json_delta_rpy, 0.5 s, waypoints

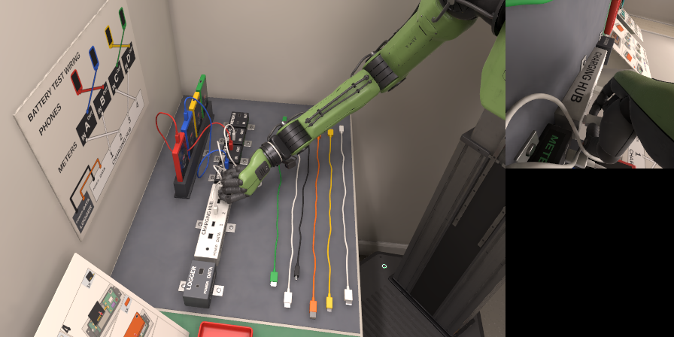R 483 -390 44, 70 -60 -39, 65 76 1, 2, tips 14 36 105, 18 61 110, 7 45 63, -10 44 56. Base. Camera 788 216 824, -38 -57 -73, -83 56 0

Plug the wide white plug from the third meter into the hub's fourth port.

{"arm": {"position": {"x": -3.5, "y": -5.1, "z": -9.3}, "rotation": {"roll": -0.2, "pitch": 0.9, "yaw": -0.2}, "grip": 0.00, "thumb": {"thumb_x": 6.1, "thumb_y": 19.3, "thumb_z": -12.0}, "index": {"index_x": 5.0, "index_y": -22.2, "index_z": -15.0}, "middle": {"middle_x": 0.0, "middle_y": 0.0, "middle_z": 0.1}, "ring": {"ring_x": 0.0, "ring_y": 0.2, "ring_z": -0.4}}}
